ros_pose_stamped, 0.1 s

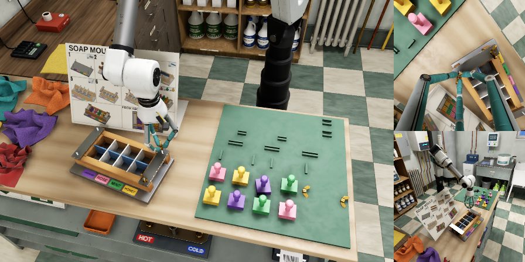R 59 -739 102, 0 0 -100, -67 -74 0, 10, tips 0 -12 200, 9 5 201, -10 7 201. Base. Camera 622 -1063 914, -49 42 -76, 70 71 -6
pose: {position: {x: 0.0588, y: -0.7386, z: 0.1018}, orientation: {x: 0.934, y: -0.358, z: -0.001, w: 0.001}}
gripper: {position: 0.0100}
thumb: {thumb_x: 0.0000, thumb_y: -0.0119, thumb_z: 0.2004}
index: {index_x: 0.0090, index_y: 0.0049, index_z: 0.2009}
middle: {middle_x: -0.0101, middle_y: 0.0066, middle_z: 0.2015}
base: {forward: 0.0000, left: 0.0000, turn_left: 0.000}

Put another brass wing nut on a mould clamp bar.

pose: {position: {x: 0.0611, y: -0.7388, z: 0.1014}, orientation: {x: 0.933, y: -0.359, z: -0.001, w: 0.001}}
gripper: {position: 0.0000}
thumb: {thumb_x: 0.0000, thumb_y: -0.0014, thumb_z: 0.1969}
index: {index_x: 0.0002, index_y: -0.0020, index_z: 0.1970}
middle: {middle_x: -0.0002, middle_y: -0.0024, middle_z: 0.1975}
base: {forward: 0.0001, left: 0.0001, turn_left: 0.000}
